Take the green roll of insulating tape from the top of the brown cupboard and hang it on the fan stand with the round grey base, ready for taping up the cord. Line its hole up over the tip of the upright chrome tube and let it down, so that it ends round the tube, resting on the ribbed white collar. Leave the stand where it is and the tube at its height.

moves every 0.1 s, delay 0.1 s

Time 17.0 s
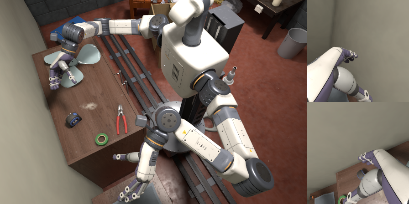C560 R402685378524555420407537498096t515488623i521606624m504606625r487607622l472604602e430697485 L476659277420557481476499597096t515512623i521394624m504394625r487393622l472396602e576666277

hold
Lm500502500
Li498500500m500519499r500511501l500502501
Li496500500m500544485r500542494l502524507
Li495500500m502554462r502563467l506554496
Lm502539457r503549448l507560468
Li498500500m502516470r502521458l505537455
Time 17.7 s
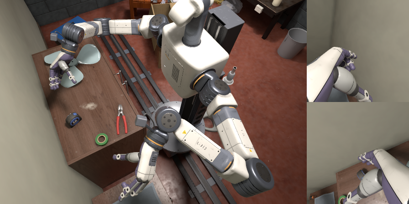C560 R402685378524555420407537498096t515488623i521606624m504606625r487607622l472604602e430697485 L476659277420557481476499597076t515512623i517395624m505448598r489451601l476440605e576666277

Ll501510466
Lm500501494
Lt500499500i500501500m500500496r500499495l500499494
L496504504500501500500t500495501i500504501
L489510510500504500500t500493501i500506501
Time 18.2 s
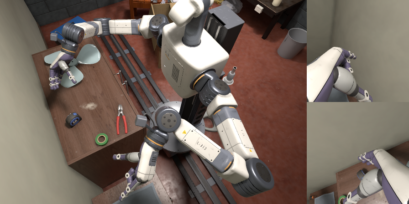C560 R402685378524555420407537498096t515488623i521606624m504606625r487607622l472604602e430697485 L476659277420557481476499597070t515511623i515396624m506456575r490460568l478462561e575666277

L481518517500506500500t500492502i500508502m500500499r500500499
L476523522500508500500t500487502i500514502m500500497r500500497l501499498
L473529527500509500500t500499500i499500500m500501500r500501500l501500500
L471533530500511500500t500503499m500500501r500500501
L472538532500511499500i500494499l500500501e480506498
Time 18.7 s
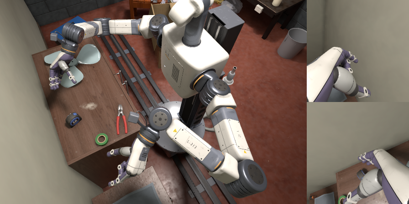C560 R402685378524555420407537498096t515488623i521606624m504606625r487607622l472604602e430697485 L465669287418557491488499599055t515501625i515405626m506457573r490460565l479461559e568668276

L475539531500511499500
L478540532499511500500
L480542532500512500500
L482544532500512500500
L485544532500511500500e483516500
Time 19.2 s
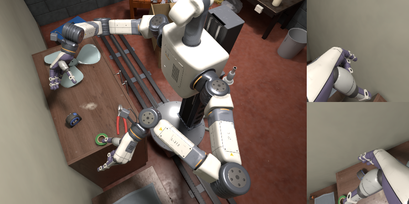C560 R402685378524555420407537498096t515488623i521606624m504606625r487607622l472604602e430696484 L454689304419558506507499600060t515504624i515402625m506456574r490460566l479461560e558674276

L487545531500511500500e484515502
L490546531500511500500
L492547530500511500500
L494547529500511500500
L496545527500511499500e491520503
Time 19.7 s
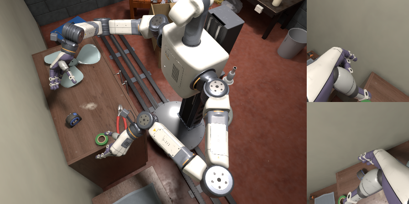C560 R402685378524555420407537498096t515488623i521606624m504606625r487607622l472604602e430697484 L448712319421558521526500597060t515504624i515402625m506456574r490460566l479461560e551684277

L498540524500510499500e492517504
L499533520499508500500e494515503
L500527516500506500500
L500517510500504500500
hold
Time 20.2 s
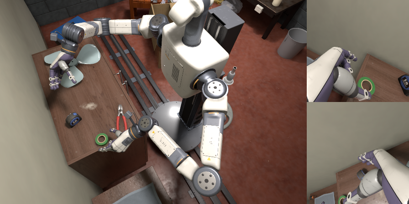C560 R402685378524555420407537498096t515488623i521606624m504606625r487607622l472604602e430696485 L447729330425558532539500592060t515504624i515402625m506456574r490460566l479461560e548692279

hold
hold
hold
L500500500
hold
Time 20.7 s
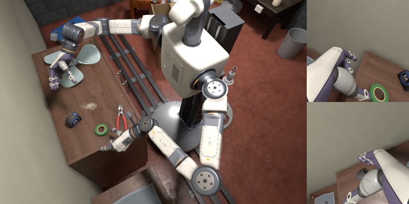C560 R402685378524555420407537498096t515488623i521606624m504606625r487607622l472604602e430696485 L447730331426558532540500592060t515504624i515402625m506456574r490460566l479461560e548692279

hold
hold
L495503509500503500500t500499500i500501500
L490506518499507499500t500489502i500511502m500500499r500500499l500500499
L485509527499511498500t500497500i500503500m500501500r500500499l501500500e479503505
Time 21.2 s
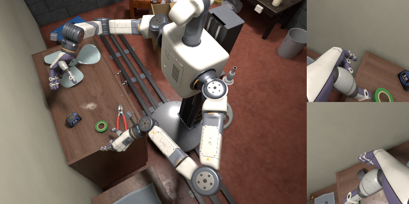C560 R403685378524555420407537498096t515488623i521606624m504606625r487607622l472604602e430696485 L446731333426558534542500591059t515503624i515403626m506456574r490460566l479461560e546693279

L483511531499512498500t500487501i500511501m500500499r500500499l500500499e476502506
L482512533499513498500t500474499i501525499m500500497r500500497l500500498e474503508
L483513532499513499500t500496500i500504500m500500499r500501500l500500499e475504509
L486517525499510499500t500513499i500487499m500500502r500500502l500500501e481508508
L490521517500507499500i499481499m500500502r500500502e487510507
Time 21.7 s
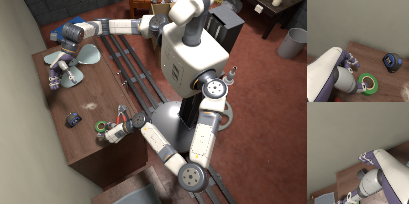C560 R402685378524555420407537498096t515488623i521606624m504606625r487607622l472604602e430697485 L439737348437561547560500580033t515486626i515420627m506457572r490460565l479461558e534695283

L493521509
L496517504500501500500
L498510502
hold
hold
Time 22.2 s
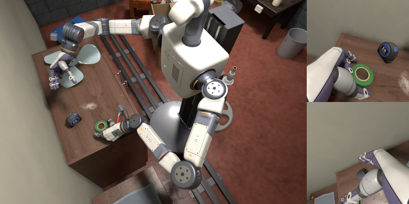C560 R402685378524555420407537498096t515488623i521606624m504606625r487607622l472604602e430697484 L436745352439562550563500577055t515501625i515406626m506456574r490460566l478461559e532699285

hold
Lt499490500i500510500
hold
Lt500491500i500509500
Lt500491500i500509500
Lt501500500i500501500
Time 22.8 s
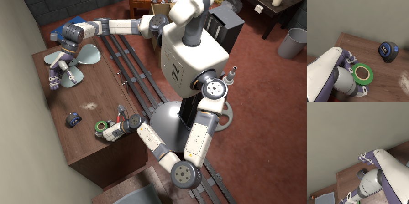C560 R402685378524555420407537498096t515488623i521606624m504606625r487607622l472604602e430697485 L436745352439562550563500577038t515490625i515417626m506456574r490460566l478461559e532699285

Lt501495499i501506499m500500498r500500498l501500499
Lt501488499i502513499m500500497r500500497l501500497
Lt501484498i502515498m500500497r500500497
L500495499t500481498i501518498m500500497r500500497l501500497
L500487499t501481498m500500497r500500497
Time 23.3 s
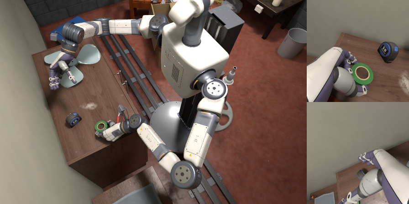C560 R402685378524555420407537498096t515488623i521606624m504606625r487607622l472604602e430697485 L436745352439562550563500577036t515489624i515419625m506456570r490460562l479461556e532699285

L501476496500498500500m500500497r500500497l501499498
L502469491500495500500m500500497r500500497l500500498e502481494
L504465482500491501500e506481493
L506464470500488502500m500500497r500499497l500500498e514479490
L508470462501487502500
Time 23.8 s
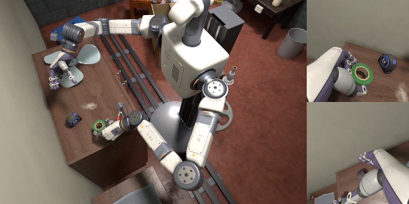C560 R402685378524555420407537498096t515488623i521606624m504606625r487607622l472604602e430697485 L437730345433561543555501584036t515489624i515419625m506456566r490460558l479461553e535691282

L508476459501487502500m500500497l500499499
L508486463501489501500
L506491470500491501500m500499499r499499499l500499499
L504495479500494501500e512494496
L502498490
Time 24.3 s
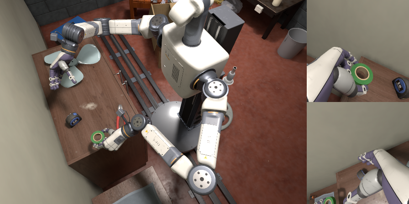C560 R402685378524555420407537498096t515488623i521606624m504606625r487607622l472604602e430697485 L440723328426559531539501592037t515489624i515419625m506456563r490459556l478459551e544687279

Lr500498499l500499499
L500501500
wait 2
B500499503
B500497508
B500494515
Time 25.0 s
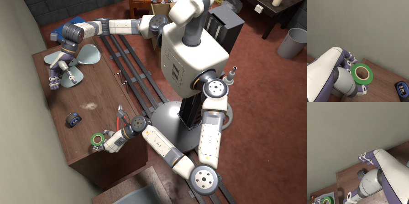C560 R403685377524555420407537498096t515488623i521606624m504606625r487607622l472604602e430697484 L441722327425559531538501592037t515489624i515419625m506455563r490457556l478458550e546687279

B500490522
B500487528
B499485533
B499482539
B499479545
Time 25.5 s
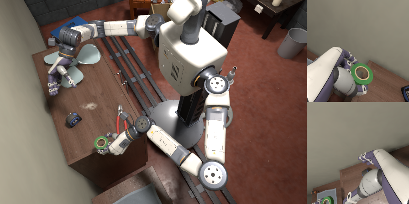C560 R404685369532555423408537489096t515488623i521606624m504606625r487607622l472604602e420697477 L447723322423559523530501596037t515489624i515419625m506455563r490457556l478458550e557687285

B497475551
B495471556
B494467561
B492464565
B490462569
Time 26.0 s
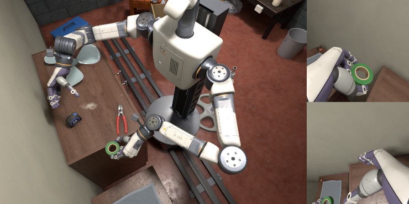C560 R411685355546555430412537471096t515488623i521606624m504606625r487607622l472604602e405696463 L462722317419559508510501599037t515489624i515419625m506455563r490457556l478458550e578687303

B487459573
B483457576
B479453581
B475451584
B471451586
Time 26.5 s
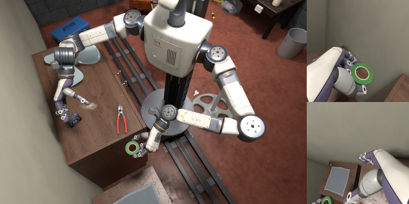C560 R427685343563555445423537448096t515488623i521606624m504606625r487607622l472604602e392696446 L486722321420559486483501599037t515489624i515419625m506455563r490457556l478458550e602687340

B467451587
B463451589
B459454589
B455456590
B452458590
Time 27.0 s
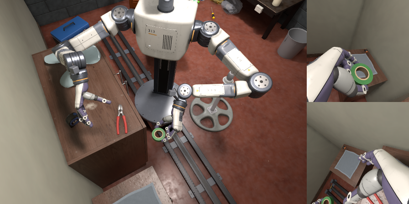C560 R452686344577555468443537427096t515488623i521606624m504606625r487607622l472604602e388696432 L516723341429559462453501588037t515489624i515419625m506455563r490457556l478458550e621687397

B450461590
B448465590
B448470589
B448474587
B449478583
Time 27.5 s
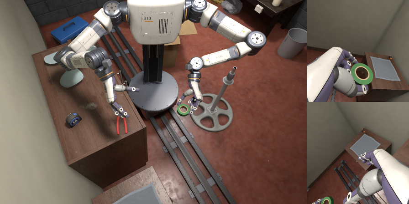C560 R485685359583555494469537412096t515488623i521606624m504606625r487607622l472604602e397696423 L546722377444559441428501569037t515489624i515419625m506455563r490457556l478458550e629687463

B449482581
B452487578
B455490575
B458493571
B460496568
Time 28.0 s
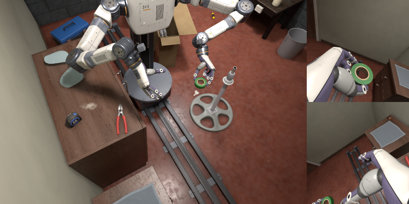C560 R516685384582555517495537407096t515488623i521606624m504606625r487607622l472604602e414696421 L570722418463559428411501546037t515489624i515419625m506455563r490457556l478458550e626687523

B464498563
B469499557
B472501553
B476502547
B479502542
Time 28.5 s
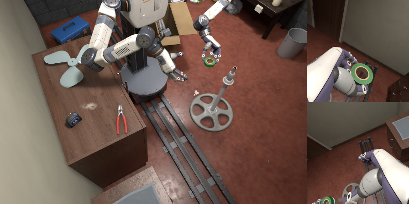C560 R539685409576555534514537408096t515488623i521606624m504606625r487607622l472604602e431696422 L584722453479559422404501526037t515489624i515419625m506455563r490457556l478458550e618687566

B483502537
B486503531
B489503523
B492502517
B495501511
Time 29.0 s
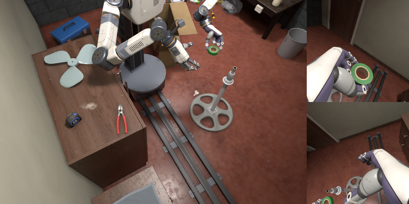C560 R552685423572555542524537410096t515488623i521606624m504606625r487607622l472604602e442697424 L591723473488559420401501515037t515489624i515419625m506455563r490457556l478458550e613687586

hold
L500500499
hold
hold
hold
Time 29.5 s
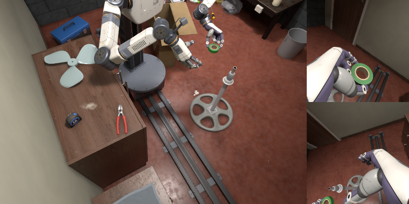C560 R553685425571555543526537411096t515488623i521606624m504606625r487607622l472604602e442697425 L592722475489559420401501514037t515489624i515419625m506455563r490457556l478458550e612687588

L508502507500498500500
L516505514500495500500
L525509521499492500500
L528512524499491500500e497503525
L533518527499490500500e496502528
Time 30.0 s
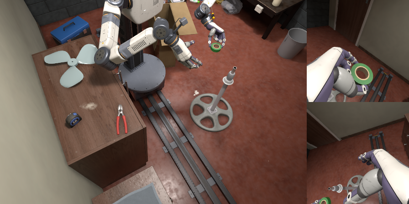C560 R553685425571555543526537411096t515488623i521606624m504606625r487607622l472604602e442697425 L599725480495558419400501507037t515489624i515419625m506455563r490457556l478458550e612688596

L534523529499489500500e495503526
L535528529499488500500
L533532528499488500500
L530535525499488500500e492520517
L528539524498487500500e490528514
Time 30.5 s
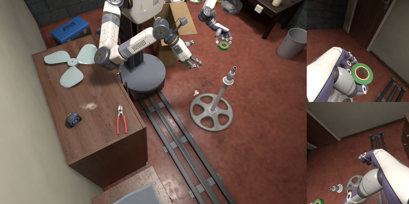C560 R553685425571555543526537411096t515488623i521606624m504606625r487607622l472604602e442697425 L616737494510557418401501488037t515489624i515419625m506455563r490457556l478458550e609692607

L525541522498487500500e488533511
L523542520499488500500e487534509
L519539516499490500500e487532505
L515535513499491500500e488529503
L512529510499492500500e489525501
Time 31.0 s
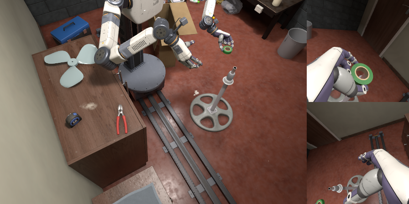C560 R553685425571555543526537411096t515488623i521606624m504606625r487607622l472604602e442696425 L628757504526555421405500469037t515489624i515419625m506455563r490457556l478458550e603708611

L508523507500494500500e490522501
L505513504500496500500
hold
hold
L499500500
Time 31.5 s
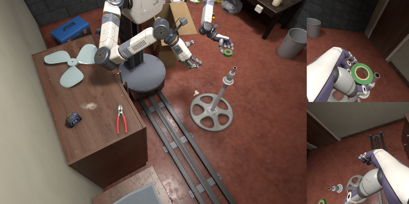C560 R553685425571555543526537411096t515488623i521606624m504606625r487607622l472604602e443697425 L631765506532555423408500462037t515489624i515419625m506455563r490457556l478458550e600714611

hold
hold
L506501488e497510493
L513502476501501500500e494520484
L519505467502501500500e491528475
L521507465502500500500e491527471
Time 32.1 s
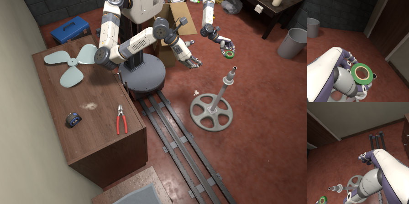C560 R553685425571555543526537411096t515488623i521606624m504606625r487607622l472604602e442697425 L635766499531556423407500463037t515489624i515419625m506455563r490457556l478458550e598720606

L520509465502500500500e494522467
L518510467502500500500e497514466
L515511474
L510511483
L505513492
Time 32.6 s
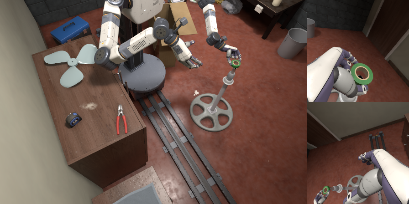C560 R553685425571555543526537411096t515488623i521606624m504606625r487607622l472604602e442696425 L643771485531558424407501463037t515489624i515419625m506455563r490457556l478458550e596727592

L502513497
L500514500
L500515500
L500520500e488515496
L500526500e483520495
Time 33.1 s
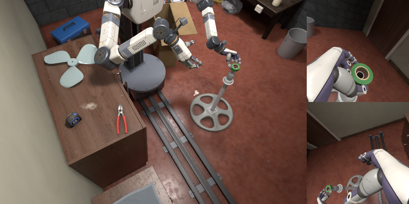C560 R553685425571555543526537411096t515488623i521606624m504606625r487607622l472604602e442696425 L644778484531557424407501463037t515489624i515419625m506455563r490457556l478458550e593731589

L499528501e481522495
L500524501e482519495
L500518500e485515495
L500512500e489510496
L500509500
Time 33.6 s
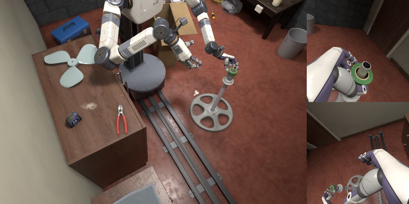C560 R553685425571555543526537411096t515488623i521606624m504606625r487607622l472604602e442696425 L644789484531557424407501463037t515489624i515419625m506455563r490457556l478458550e585740587

L500506500
L500503500
hold
L499502500501500500500
hold
hold
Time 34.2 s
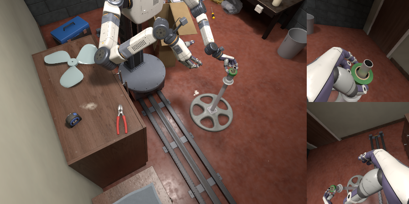C560 R553685425571555543526537411096t515488623i521606624m504606625r487607622l472604602e442696425 L644790484531558425407502463036t516488624i515419626m506455563r490457556l478458550e584740586

Lt500491499i500509499
Lt499500500i500501500
Lt500502500i500498500
Lt500504500i500496500
Lt500510500i500490500m500501503r500501502l500501501
Lt500520499i501480499m500500506r500503503l501502505
Li501483499m500501507r500501505l500501504
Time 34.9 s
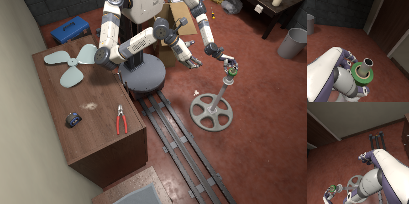C560 R553685425571555543526537411096t515488623i521606624m504606625r487607622l472604602e442696425 L644791484531558425407502463056t515501625i515404626m506456566r490458557l478459552e584740586

Li500492499m500500506r500501503l501502504
Lm500500505r500499504l501501504
Lm500500503r500499504l501501504
Lm500500502
Lr500500502
